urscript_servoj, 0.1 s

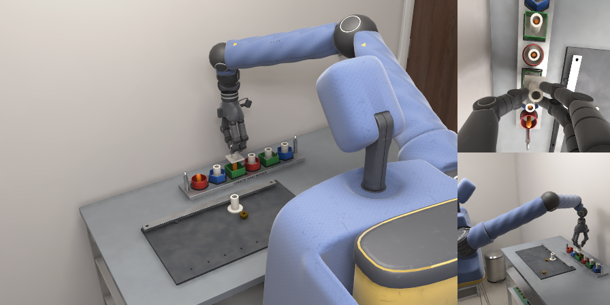R joints 115 11 -124 71 -72 35 -41, 922 -58 935, -5 0 -100, -99 -14 5, 15, tips 0 -19 177, 15 20 179, -15 18 178. Torso joints 563. Base. Camera -563 486 1822, 82 -29 -50, -36 -93 -6
servoj([2.0052, 0.1929, -2.1643, 1.2365, -1.2601, 0.6052, -0.7173])
rq_move(230)
set_thumb([0.000, -0.019, 0.177])
set_index([0.015, 0.020, 0.179])
set_middle([-0.015, 0.018, 0.178])
set_torso([0.563])
set_base([0.000, 0.000, 0.0000])

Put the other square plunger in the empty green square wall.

servoj([1.9956, 0.1954, -2.1638, 1.2386, -1.2480, 0.5863, -0.7117])
rq_move(254)
set_thumb([0.000, -0.010, 0.174])
set_index([0.015, 0.010, 0.176])
set_middle([-0.015, 0.011, 0.176])
set_base([0.000, 0.000, 0.0005])
